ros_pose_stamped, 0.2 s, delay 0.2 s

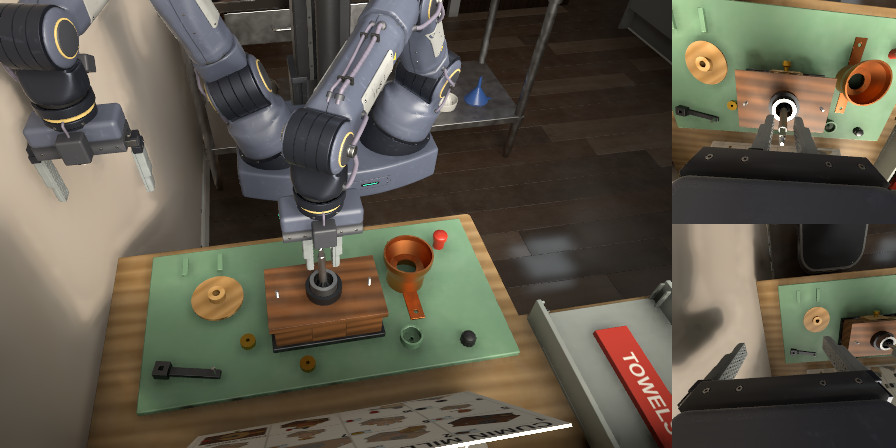R 412 -393 276, 0 0 -100, 0 100 0, 110. L 512 -96 171, 0 0 -100, 1 100 0, 28. Base. Camera 977 -151 758, -67 11 -74, 17 99 0
right_pose: {position: {x: 0.4124, y: -0.3926, z: 0.2765}, orientation: {x: 0.000, y: -1.000, z: -0.001, w: 0.001}}
right_gripper: {position: 0.1100}
left_pose: {position: {x: 0.5117, y: -0.0961, z: 0.1705}, orientation: {x: -0.003, y: -1.000, z: -0.001, w: 0.001}}
left_gripper: {position: 0.0279}
base: {forward: 0.0000, left: 0.0000, turn_left: 0.000}

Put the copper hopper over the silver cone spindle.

right_pose: {position: {x: 0.4124, y: -0.3925, z: 0.2765}, orientation: {x: 0.000, y: -1.000, z: -0.001, w: 0.001}}
left_pose: {position: {x: 0.5117, y: -0.0964, z: 0.1939}, orientation: {x: -0.003, y: -1.000, z: -0.001, w: 0.001}}
base: {forward: 0.0000, left: 0.0001, turn_left: 0.000}
